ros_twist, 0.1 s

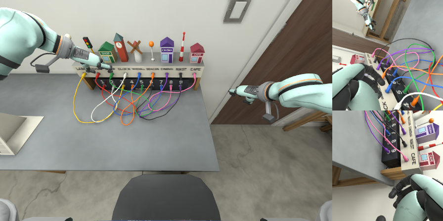R 478 -315 128, 31 -30 -90, 69 72 0, 23, tips 13 15 90, 13 64 91, 5 37 62. L 543 259 214, 36 1 -93, -2 100 0, 32, tips 13 -9 91, 13 -70 91, 6 -37 62. Base. Head 0 46. Camera 167 0 503, 55 0 -83, 0 -100 0

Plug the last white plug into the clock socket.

right_twist: {linear: {x: 0.000, y: 0.000, z: 0.000}, angular: {x: 0.00, y: 0.00, z: 0.00}}
right_gripper: {position: 0.023}
right_thumb: {thumb_x: 0.000, thumb_y: 0.000, thumb_z: 0.000}
right_index: {index_x: 0.000, index_y: 0.000, index_z: 0.000}
right_middle: {middle_x: 0.000, middle_y: 0.000, middle_z: 0.000}
left_twist: {linear: {x: -0.152, y: 0.083, z: -0.016}, angular: {x: 0.00, y: 0.00, z: 0.00}}
left_gripper: {position: 0.032}
left_thumb: {thumb_x: 0.000, thumb_y: 0.000, thumb_z: 0.000}
left_index: {index_x: 0.000, index_y: 0.000, index_z: 0.000}
left_middle: {middle_x: 0.000, middle_y: 0.000, middle_z: 0.000}
cmd_vel: {linear: {x: 0.000, y: 0.000}, angular: {z: 0.00}}
head: {pan: 0.00, tilt: 0.00}
